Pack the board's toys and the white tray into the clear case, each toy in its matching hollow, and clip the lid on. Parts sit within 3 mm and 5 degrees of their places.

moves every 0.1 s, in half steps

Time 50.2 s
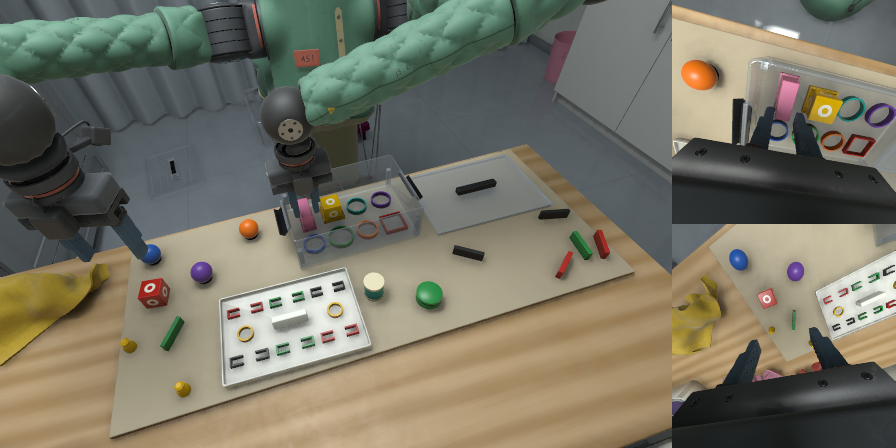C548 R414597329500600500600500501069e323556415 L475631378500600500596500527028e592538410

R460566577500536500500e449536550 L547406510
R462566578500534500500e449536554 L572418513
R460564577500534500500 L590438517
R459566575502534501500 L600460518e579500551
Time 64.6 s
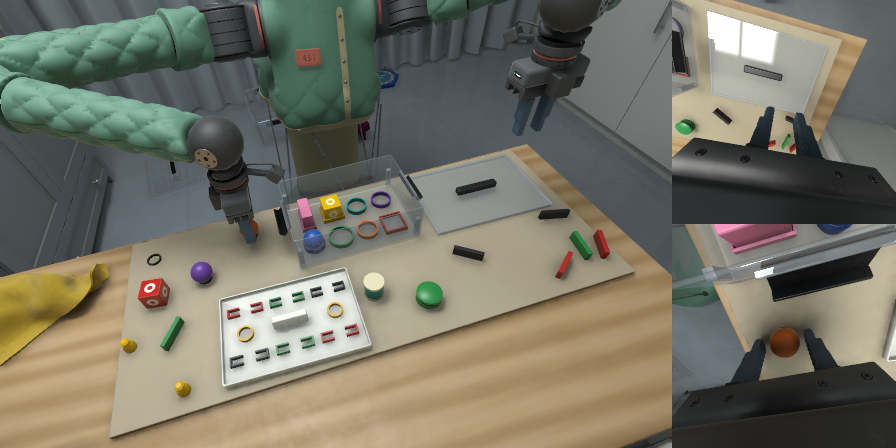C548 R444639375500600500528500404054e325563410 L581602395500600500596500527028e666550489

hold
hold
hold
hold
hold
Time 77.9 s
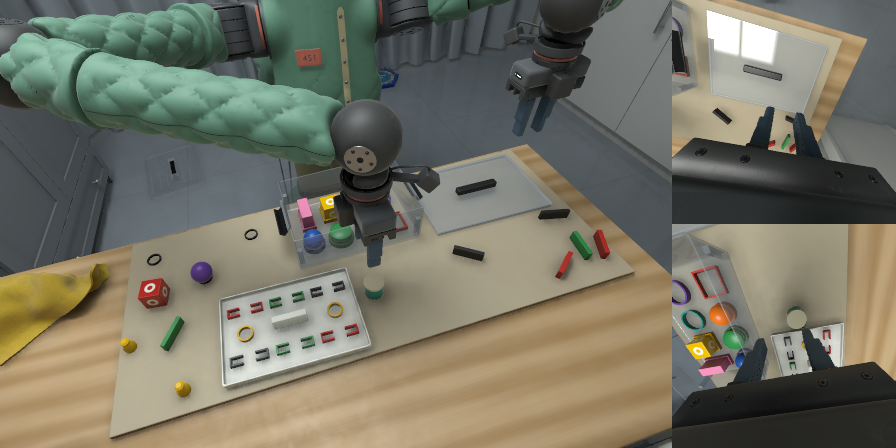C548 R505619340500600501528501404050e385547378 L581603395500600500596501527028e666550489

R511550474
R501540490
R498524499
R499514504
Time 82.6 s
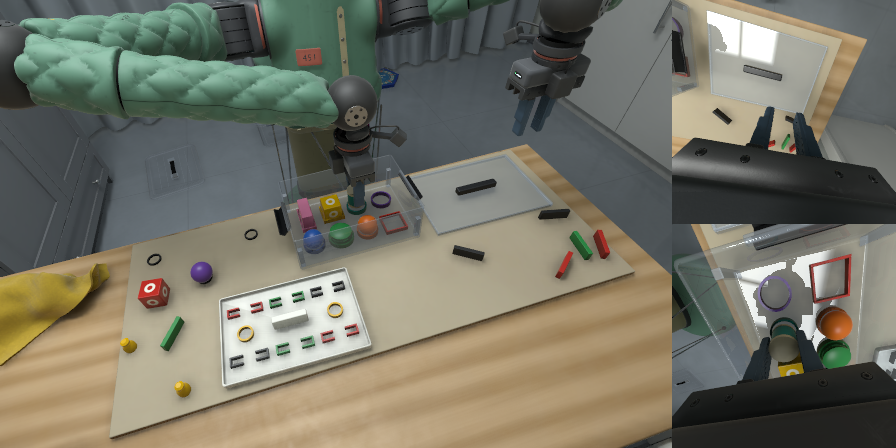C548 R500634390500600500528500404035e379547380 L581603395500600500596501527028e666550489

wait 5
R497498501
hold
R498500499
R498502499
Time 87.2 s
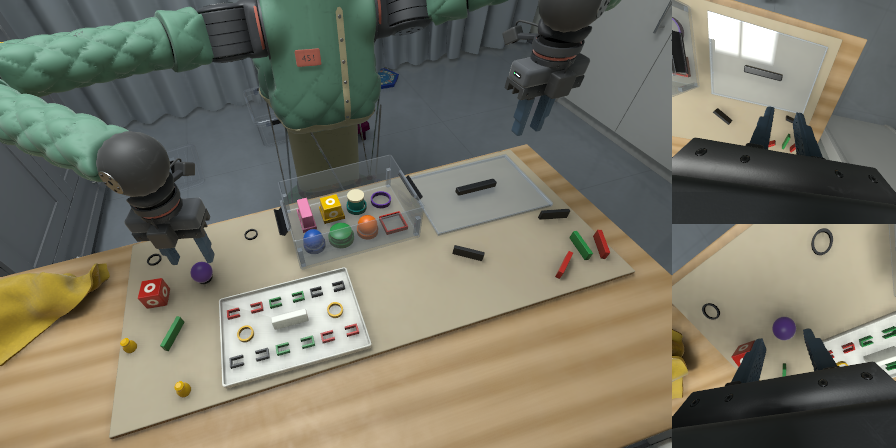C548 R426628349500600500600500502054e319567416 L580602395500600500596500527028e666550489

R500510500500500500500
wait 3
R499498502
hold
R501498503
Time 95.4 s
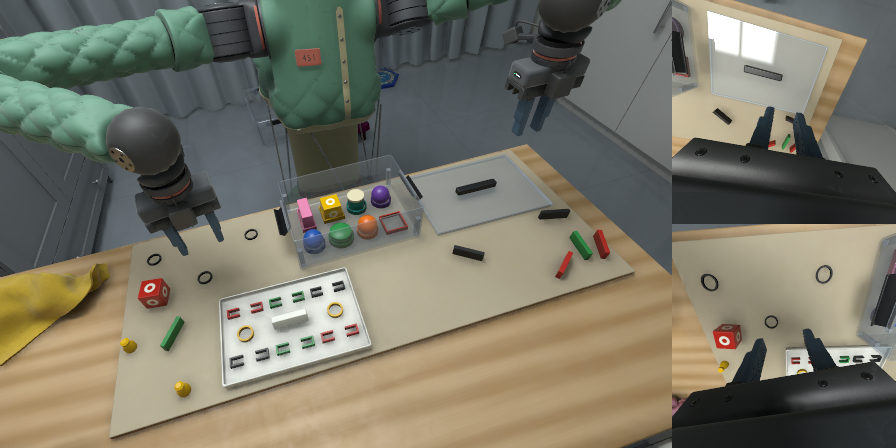C548 R432621351500600500590500543052e321565414 L581603395500600500596500527028e666550489

R399512450500536500500
R405514452500534500500e472514531
R419516459499526502500
R437518469499518502500
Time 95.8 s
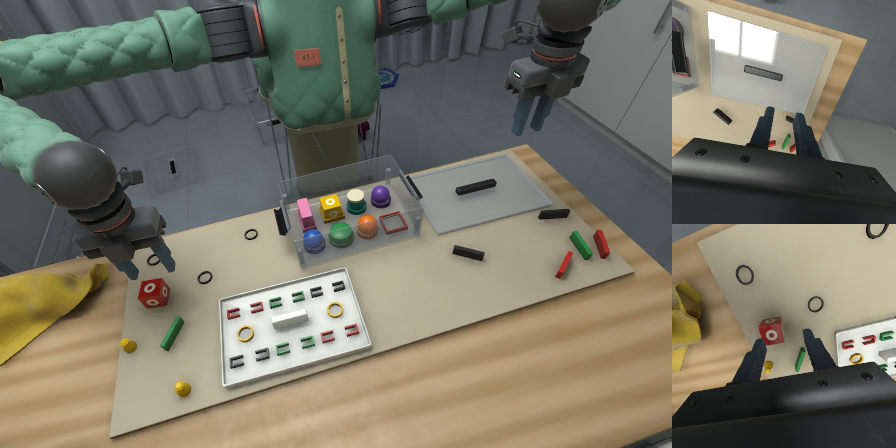C548 R410625340500600500598500518052e314569422 L580602395500600500596500527028e666550489

R462522482499510502500
R486518493
R500512500
R501506503
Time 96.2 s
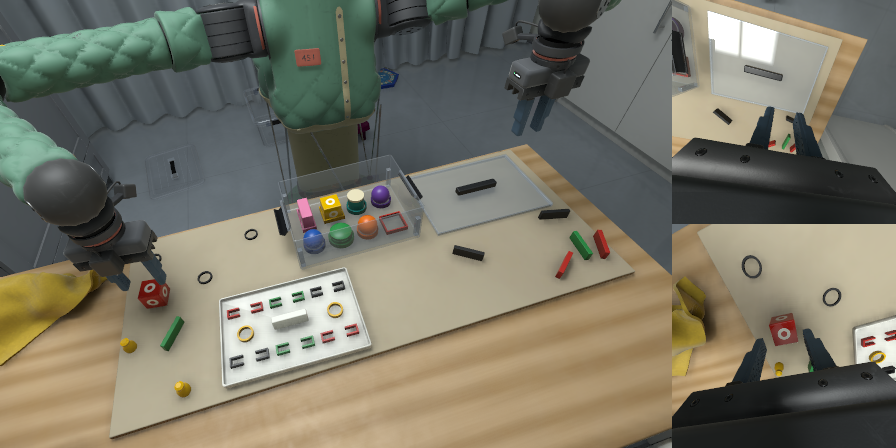C548 R406629338500600500599500516052e313571423 L580602395500600500596500527028e666550489

R501502503
hold
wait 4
R501494503
hold
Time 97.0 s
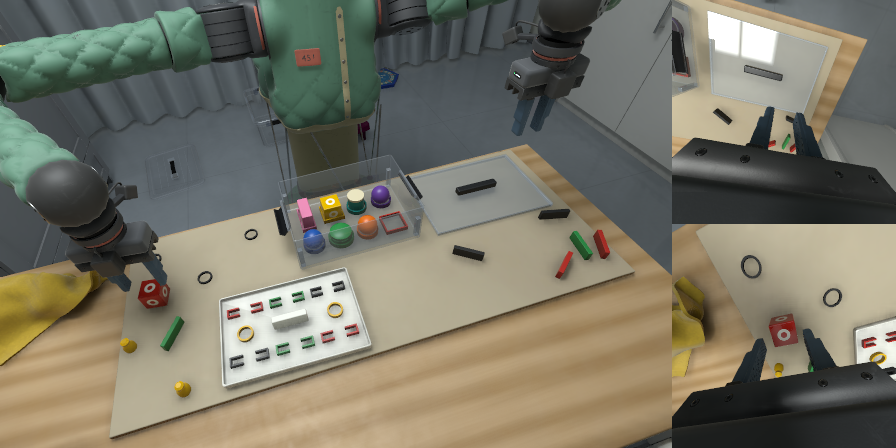C548 R406630338500600500599500516052e312571423 L580602395500600500596500527028e666550489

hold
hold
R500518500
R500538500500502500500
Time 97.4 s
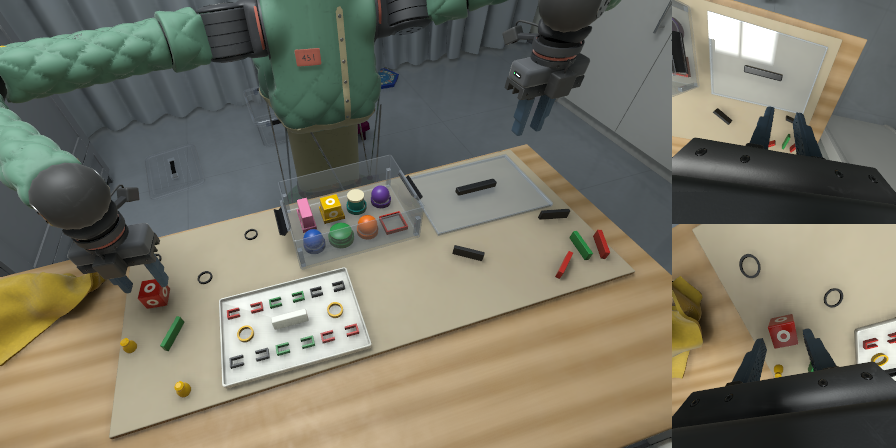C548 R406631338500600500599500516052e313572423 L580602395500600500596500527028e666550489

R499540502
R501528503
R501516503
R501508503
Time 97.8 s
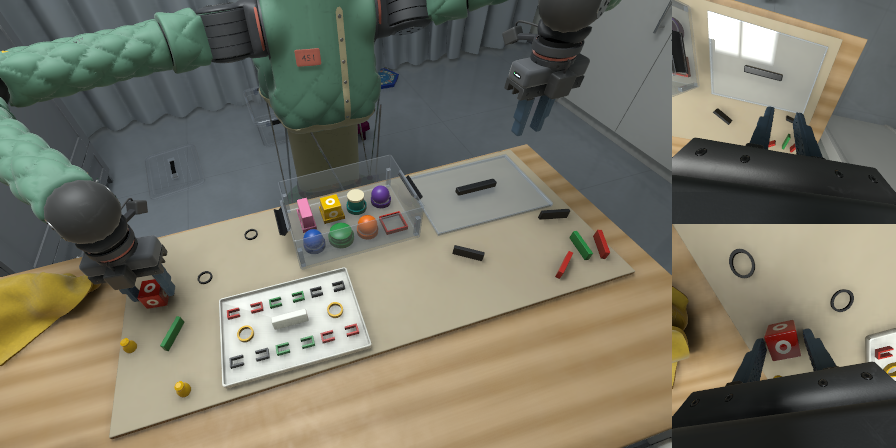C548 R406638338500600500599500515052e313574423 L580602395500600500596500527028e666550489

R499502502
hold
R499498502498500499478
hold
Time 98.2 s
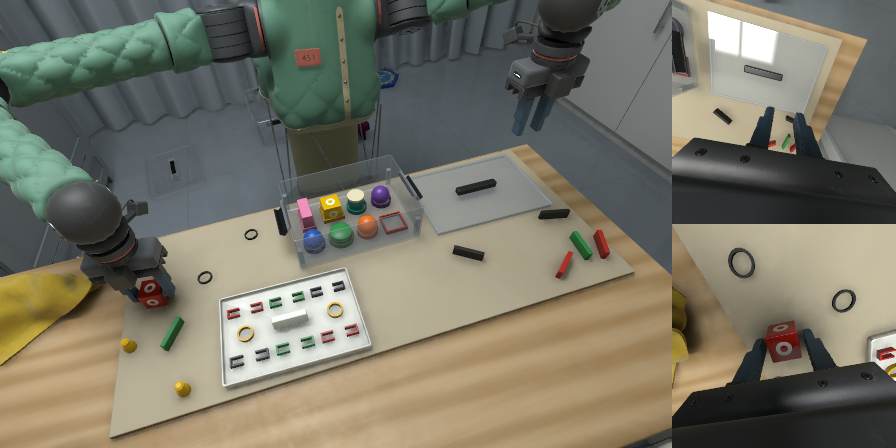C548 R406639338500600499599500515052e312574423 L580602395500600500596500527028e666550489

R501496503500500500500
hold
hold
hold
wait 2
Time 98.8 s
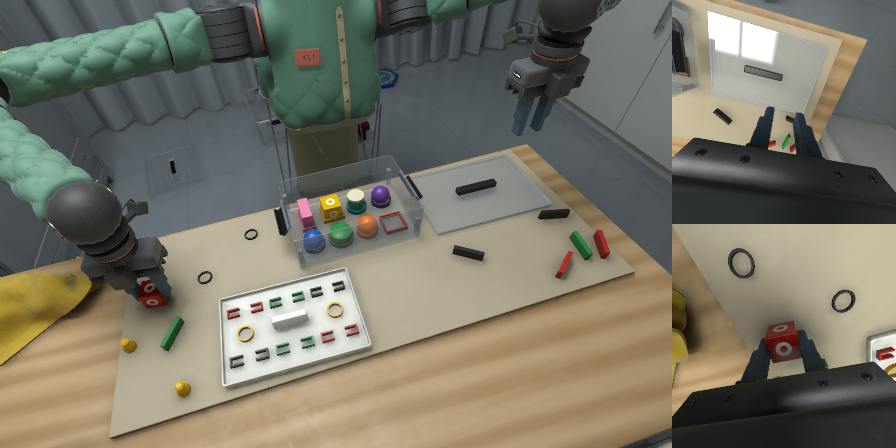C548 R406639338500600500599500515037e312574423 L580602395500600500596500527028e666550489

R501468503500506500500e506484494
R505436504500512500500
R518414509500522500500
R535404515500530500500
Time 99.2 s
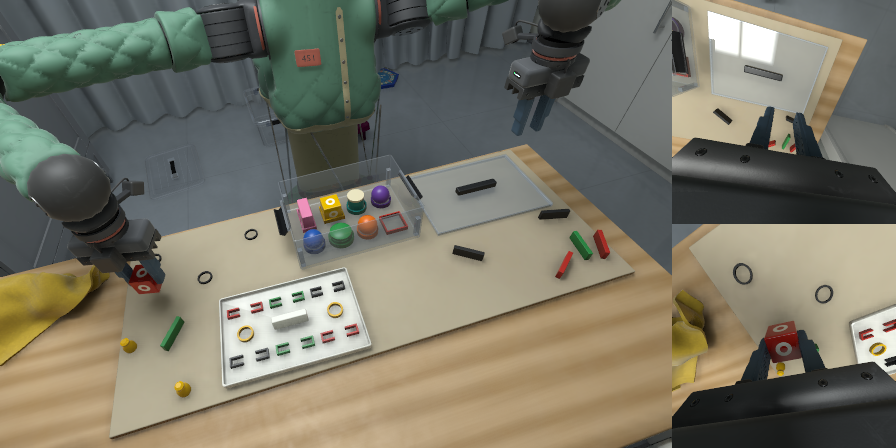C548 R409625339500600500600500502037e313570423 L580602395500600500596500527028e666550489

R558416521500534500500
R579438528500534500500e537464460
R594464533500534500500e550464450
R600480535500534500500e553470447
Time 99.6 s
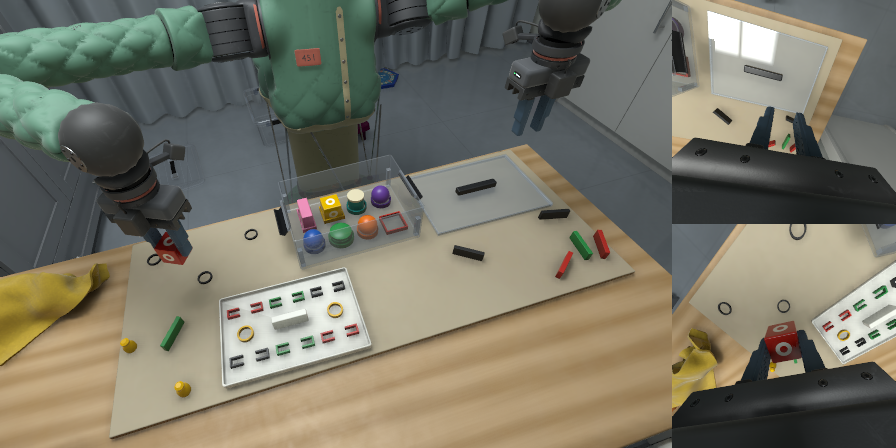C548 R424614344500600499598500480037e320563416 L581602395500600500596500527028e666550489

R601492538501534498500e555480445
R601496538501534498500e560478445
R601498538500534500500e567476443
R601496538500534500500e571474444
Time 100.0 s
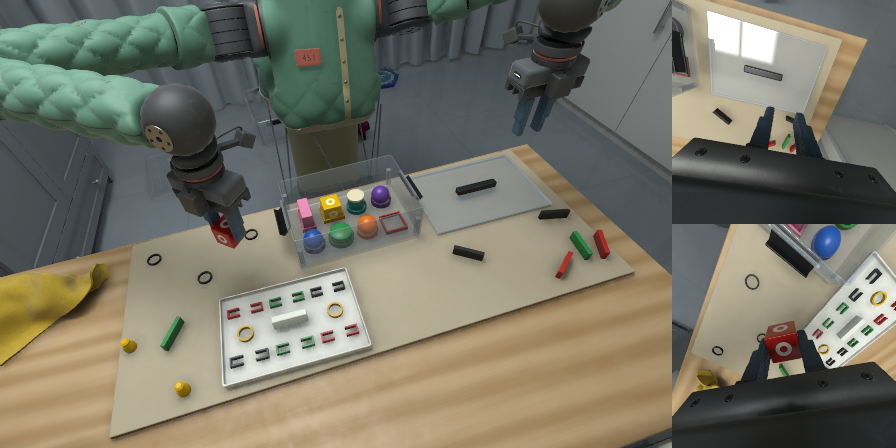C548 R448614353499600500588500453037e331557405 L581603395500600500596500527028e666550489

R604496537501534498500e575478444
R602496536501534498500e579478445
R599498537500534500500e583480446
R601496538498534499500e586478450
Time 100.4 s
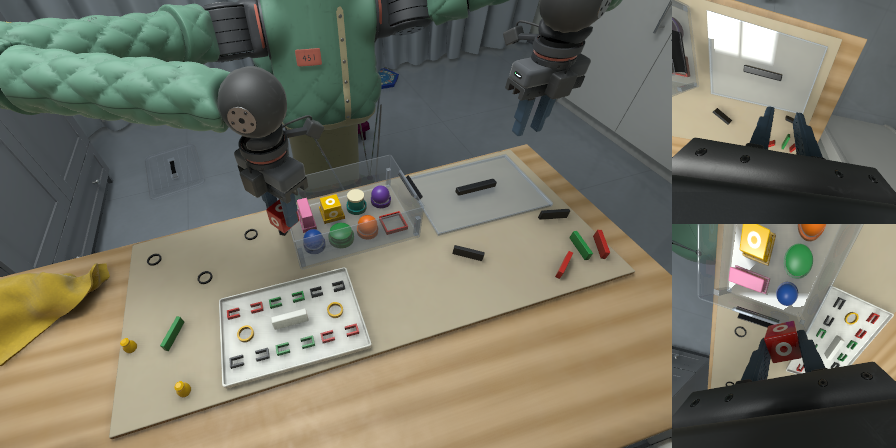C548 R471614360499600500573500431037e347551394 L581603395500600500596500527028e666550489

R603496539499536497500e593476452
R598496535501534498500e589478457
R600498535501534498500e598480458
R601500538500534500500e601484459
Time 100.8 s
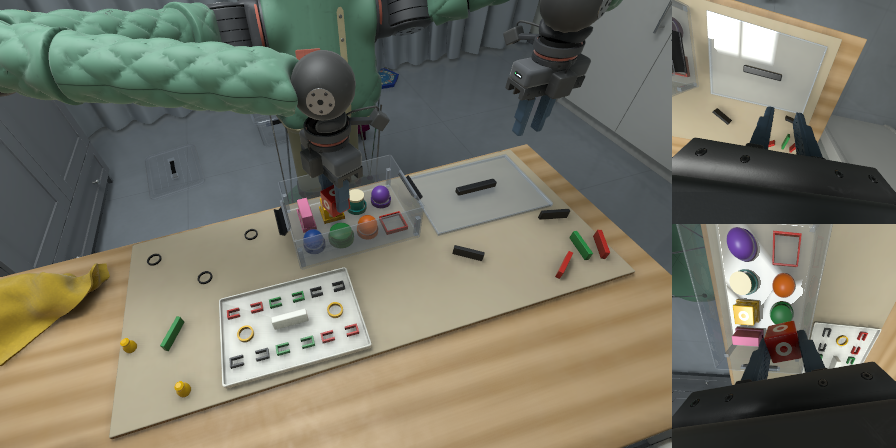C548 R494614368500600500552500415037e367545385 L581603395500600500596501527028e666550489

R597504537500534500500e602486464
R594514535499534497500e600488469
R586534533499530497500
R570552525501522498500
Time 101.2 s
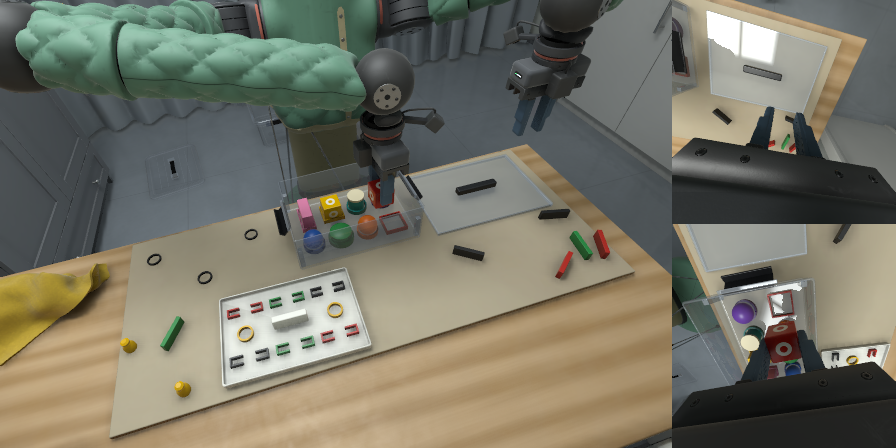C548 R514620375500600500531500405037e388541379 L581603395500600500596501527028e666550489

R547560517501512498500
R522554510
R504538506
R499526504500500500500
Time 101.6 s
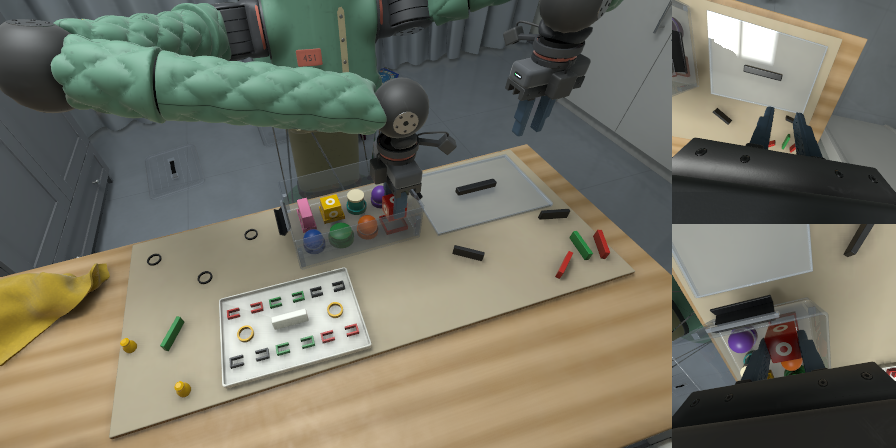C548 R519630376500600500528500404037e395547375 L581603395500600500596500527028e665550489

R499516502
R499510502
R497506501
R497504501
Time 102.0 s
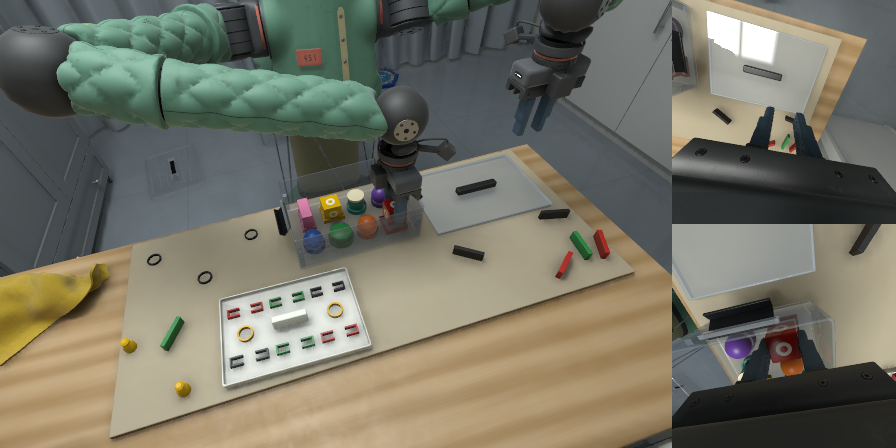C548 R519633377500600500528500404037e396549375 L581603395499600500596501527028e666550489

R497502501
Re507500498
hold
hold
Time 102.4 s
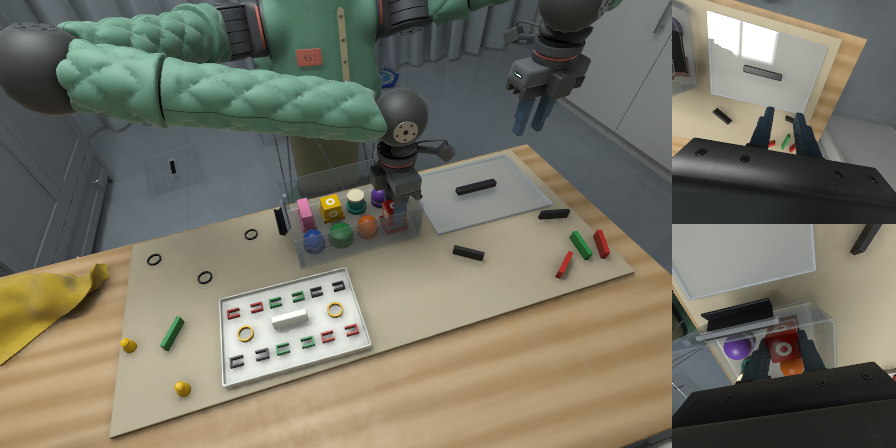C548 R519634377500600500528500404037e396548375 L581603395500600500596501527028e666550489

R497498501
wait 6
R496498501
hold
hold
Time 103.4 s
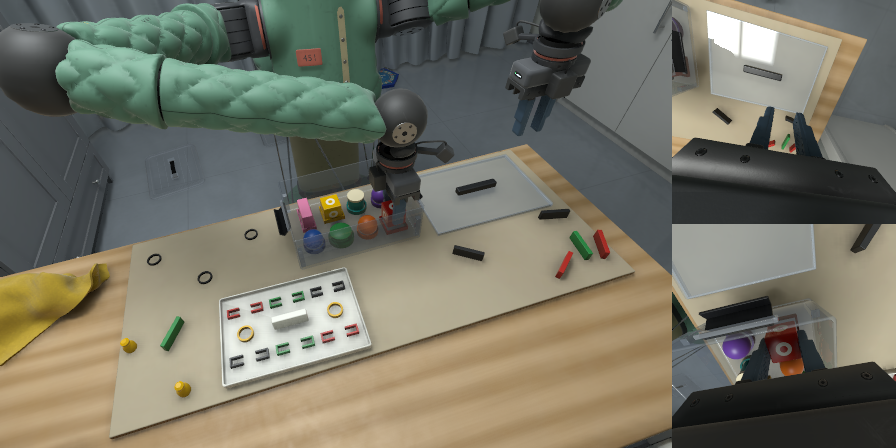C548 R519634376500600500528500404037e396548375 L581603395500600500596501527028e666550489

hold
R499496502
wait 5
R497500501500502500500
R497504501
R499506502
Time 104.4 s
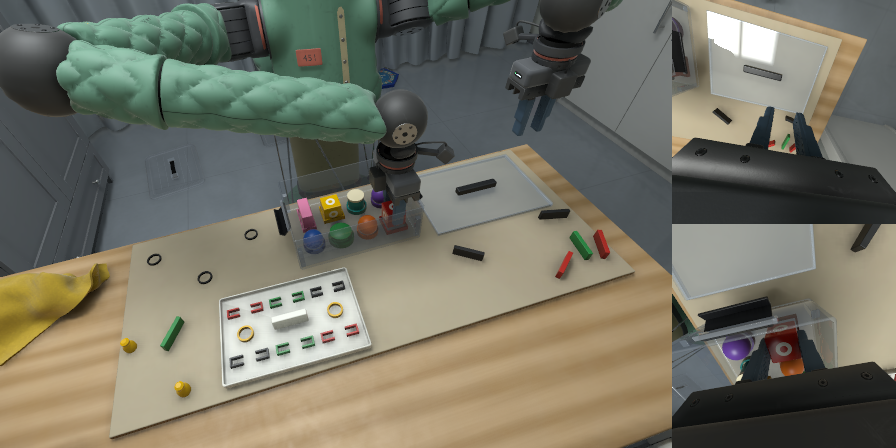C548 R519635376500600500527500404037e396548375 L581603395500600500596501527028e666550489

R499508502
R497508501
R497508501
R497506501
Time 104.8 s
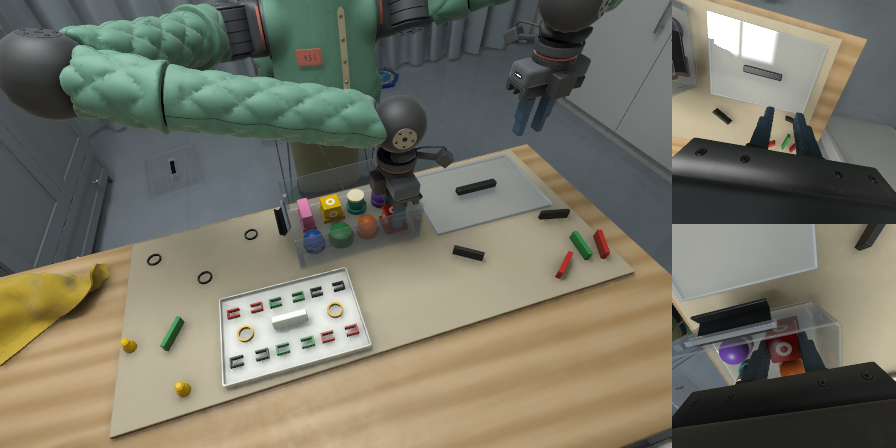C548 R519637376500600500527500404037e397550374 L581603395500600500596501527028e666550489

R499504502
hold
hold
R497496501498500499510
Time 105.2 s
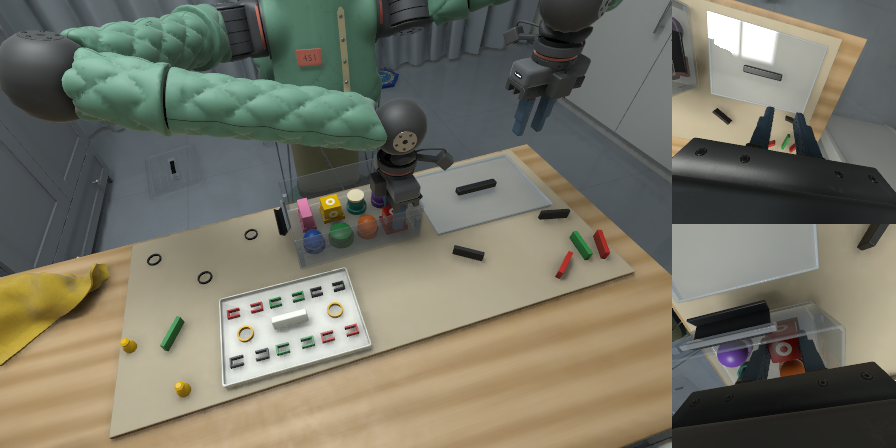C548 R519638376500600500527500404037e397550374 L581603395500600500596501527028e666550489

R497496501498500499507
hold
hold
hold
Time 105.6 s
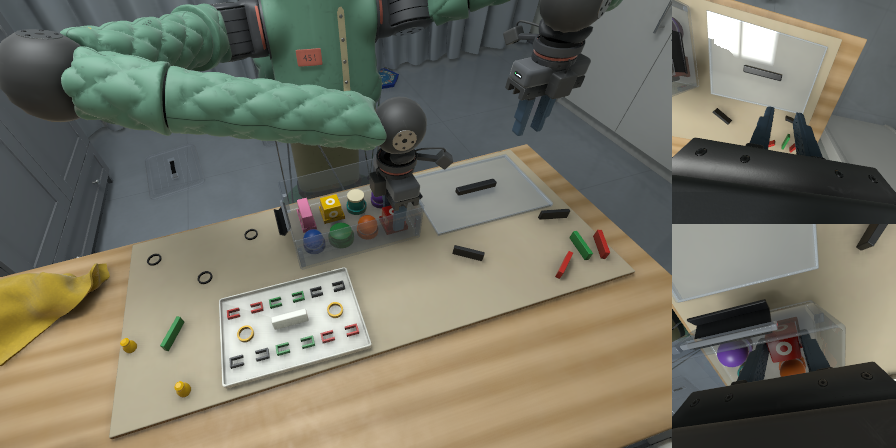C548 R519638376500600499527499404044e397550374 L581603395500600500596501527028e666550489

R497476501
R497444501
R494414498
R490398492500500500482e488460515
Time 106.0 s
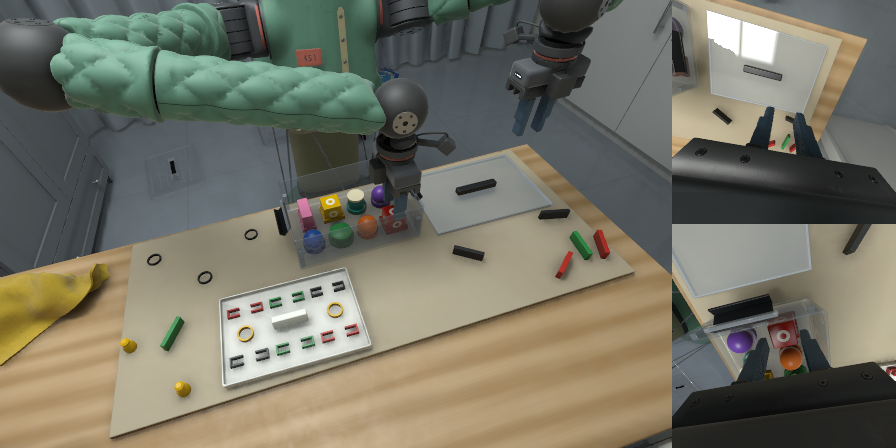C548 R519630376500600499527499404044e395545376 L581603395500600500596501527028e666550489

R473406474e472466518
R452426451
R435458432
R427490423500502500500
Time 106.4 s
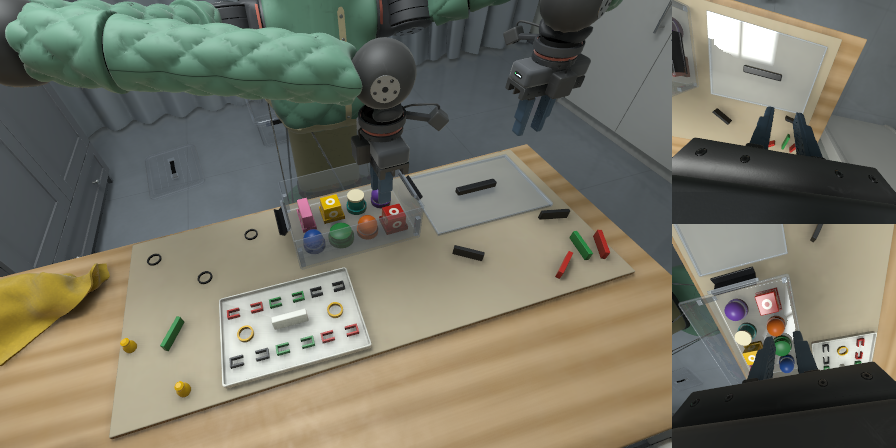C548 R509612366500600500527499404026e384540380 L581603395500600500596501527028e665550489

R425516423e449530505
R426524421500502500500e454530505
R427526423e458534504
R424528420e460534505
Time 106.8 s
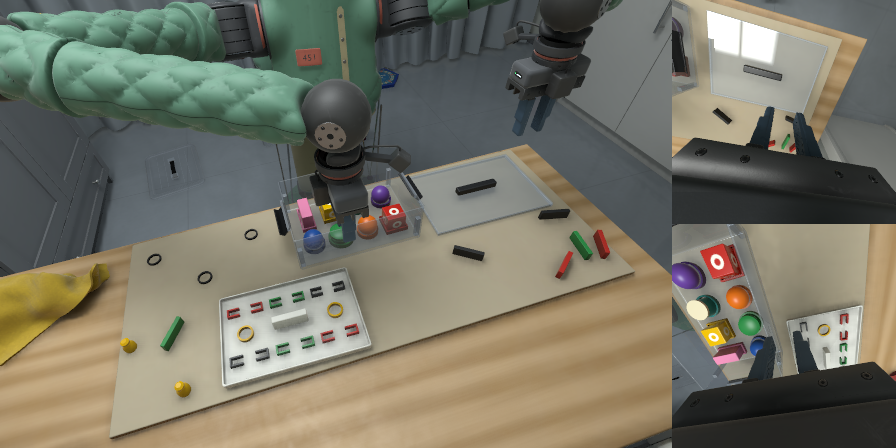C548 R494617349500600500526500403026e372546383 L581603395500600500596501527028e666550489

R424530420
R425528423
R434526430500502500500
R443520440
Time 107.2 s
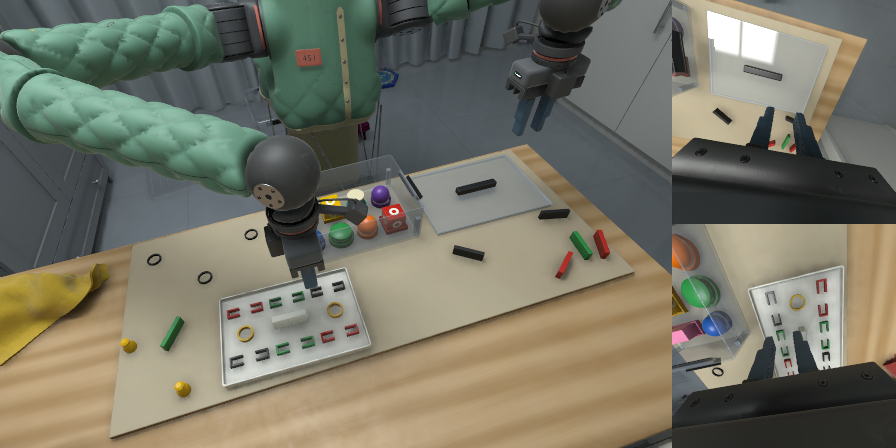C548 R478623332501600501525500403026e364553385 L581603395500600500596501527028e666550489

R455516452
R468510470497500501500
R479508482e503506497
R488510492
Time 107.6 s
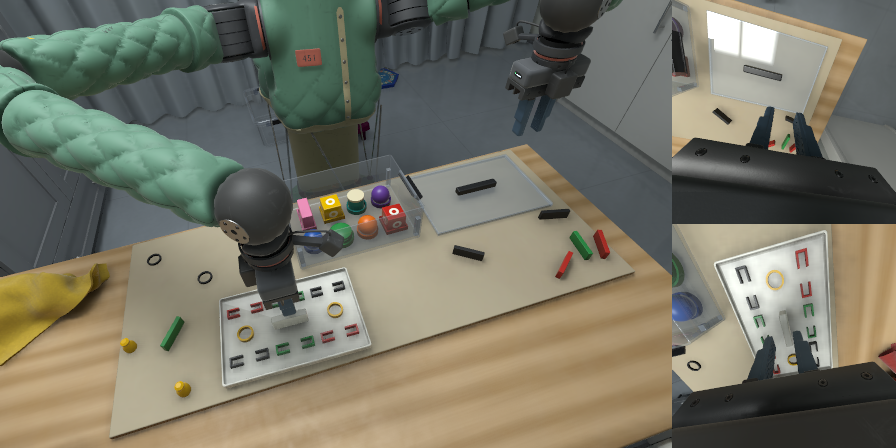C548 R471627324500600500525500403026e361555385 L581603395500600500596501527028e666550489

R495508496
R498506499
R497504501
R497504503
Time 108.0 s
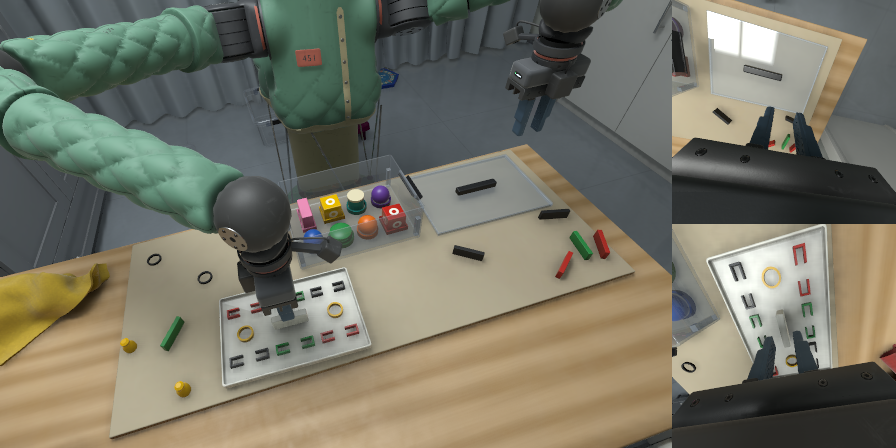C548 R470629323500600500525500403026e361556385 L581603395500600500596501527028e666550489

hold
R499500502
hold
hold
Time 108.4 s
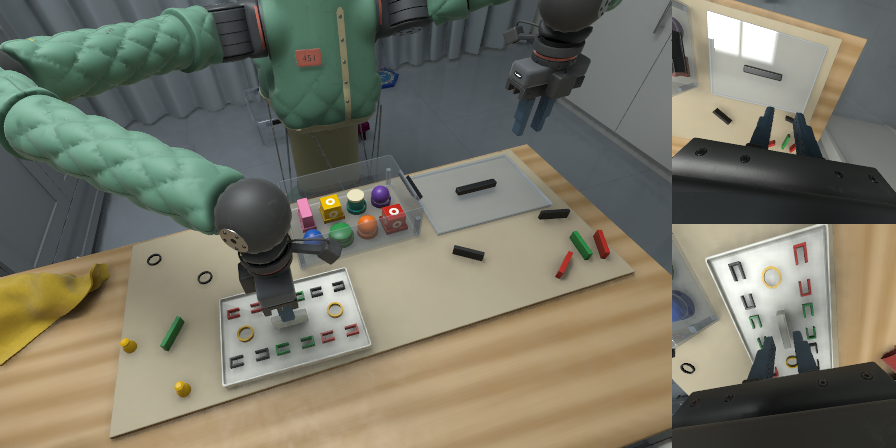C548 R470629323500600500525500403026e361556385 L581603395500600500596501527028e666550489

hold
R497520501
R497544501
R497546501
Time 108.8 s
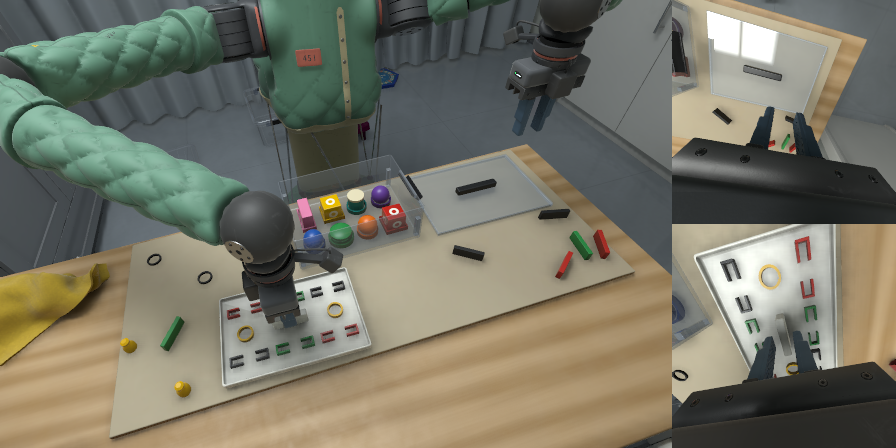C548 R470634323500600500525500403026e361559384 L581603395500600500596501527028e666550489

R497532501
R499518504
R499510504
R497502501
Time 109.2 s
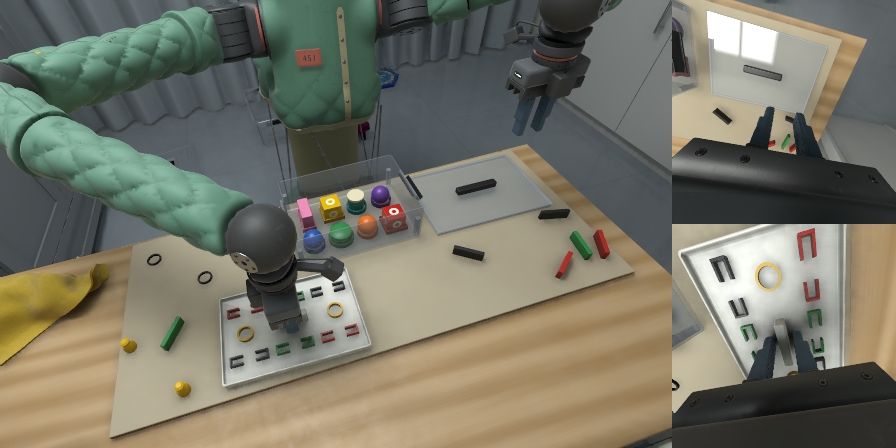C548 R470640323500600500525500403026e361561384 L581603395500600500596501527028e666550489

hold
R497496501500500500481
hold
hold
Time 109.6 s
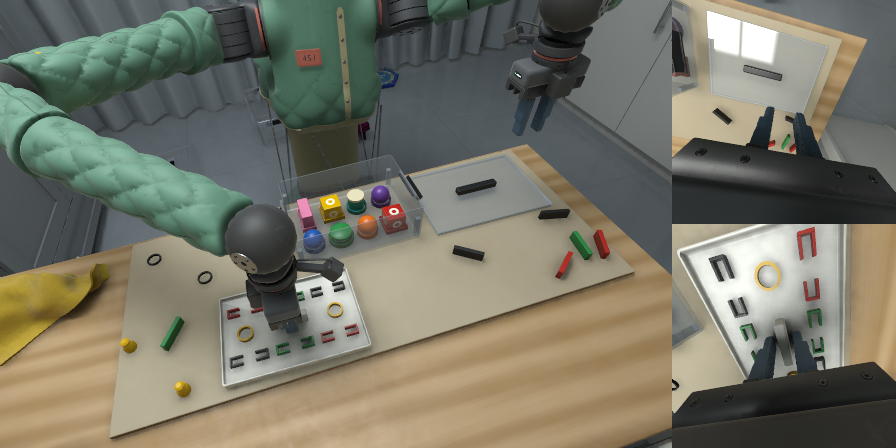C548 R470640323500600500525500403014e361561384 L581603395500600500596501527028e666550489

hold
hold
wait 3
R499470502e510490497
R499440502e508476501
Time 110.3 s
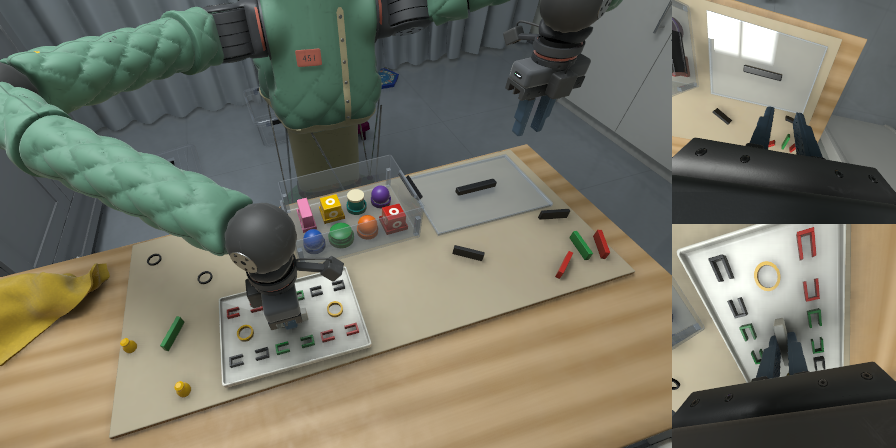C548 R470638323500600500525500403011e361560384 L581603395500600500596501527028e666550489

R500412506e507468505
R504400514e506466506
R512402532e509466505
R522418552500498500500e509466505
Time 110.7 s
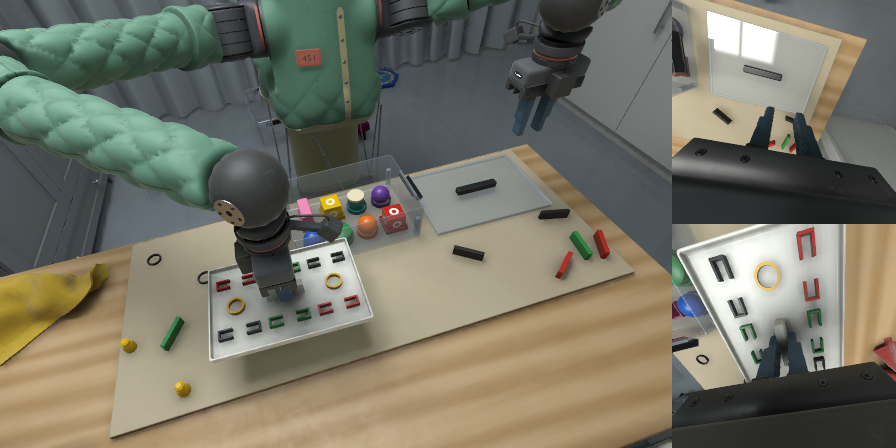C548 R471621325500600500525500403011e360551387 L581603395500600500596501527028e666550489

R532442573e512474502
R537466587e513482500
R541488593e517488495
R543500596503498499500e520492492
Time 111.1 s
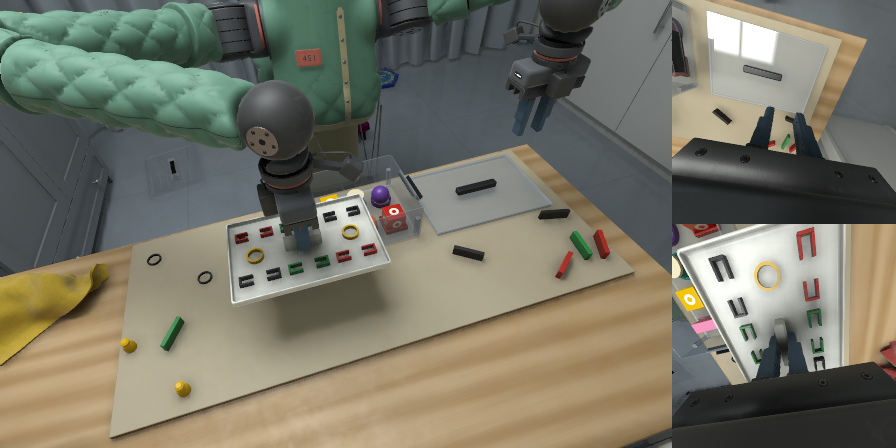C548 R480611344500600499526499403011e361545388 L581603395499600500596501527028e666550489

R542506598e522494491
R541506595e527494488
R543504596500498500500e530492487
R540504591e534492487
